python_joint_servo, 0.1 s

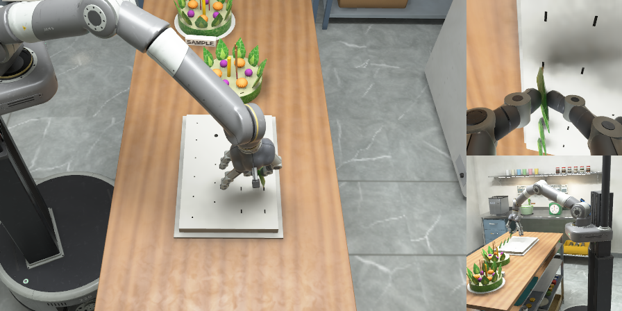R joints 40 59 -19 61 17 72 115, 593 -504 119, 25 12 -96, -90 39 -18, 2, tips 0 -15 176, 30 99 174, 0 11 178, -30 100 174. Torso joints 868. Base. Camera 183 -1234 1293, 25 55 -80, 92 -40 1
arm.servo_j([0.692, 1.038, -0.329, 1.073, 0.291, 1.263, 2.003])
arm.gripper.move(0.002)
arm.move_thumb(0.000, -0.015, 0.176)
arm.move_index(0.030, 0.099, 0.174)
arm.move_middle(0.000, 0.011, 0.178)
arm.move_ring(-0.030, 0.100, 0.174)
torso.move(0.868)
base.move(0.000, 0.000, 0.000)

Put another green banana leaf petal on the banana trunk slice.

arm.servo_j([0.692, 1.039, -0.329, 1.072, 0.290, 1.264, 2.003])
arm.gripper.move(0.000)
arm.move_thumb(0.000, -0.008, 0.172)
arm.move_index(0.030, 0.095, 0.176)
arm.move_middle(0.000, 0.001, 0.173)
arm.move_ring(-0.030, 0.098, 0.176)
